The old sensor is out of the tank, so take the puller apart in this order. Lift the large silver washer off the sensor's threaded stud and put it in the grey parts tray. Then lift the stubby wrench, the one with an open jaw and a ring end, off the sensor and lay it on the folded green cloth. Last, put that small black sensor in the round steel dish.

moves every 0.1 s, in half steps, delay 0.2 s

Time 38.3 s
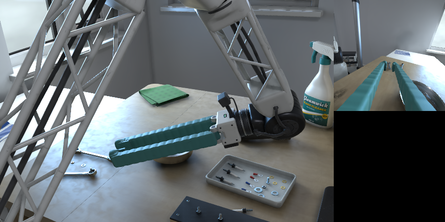C525 R458621448405529514515500599028e490490389

R434524513500492500500
R459528510
R481524504
R494514501
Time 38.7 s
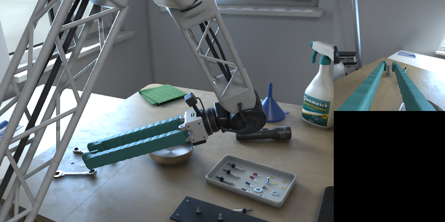C525 R439626452405529506506501600028e483490400

R500506500
hold
hold
hold
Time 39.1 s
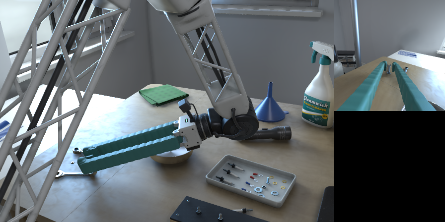C525 R437628452405529507507500600028e483491400

R496516501
R492530500
R492530500500498500500
R496520499
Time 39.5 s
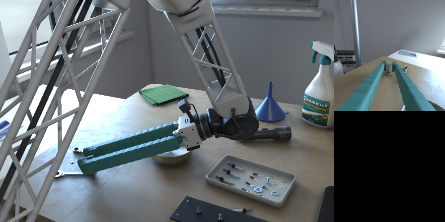C525 R437631453405529507507500600028e485492402

R498512500
R500506500
hold
hold
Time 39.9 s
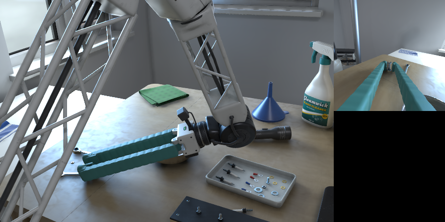C525 R436635453404529506506500600028e486494404

hold
R500500500500500500472
hold
hold
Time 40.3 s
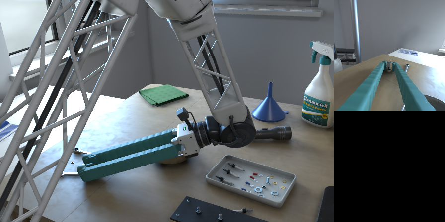C525 R436635453405529506506500600028e486494404

hold
hold
hold
hold
hold
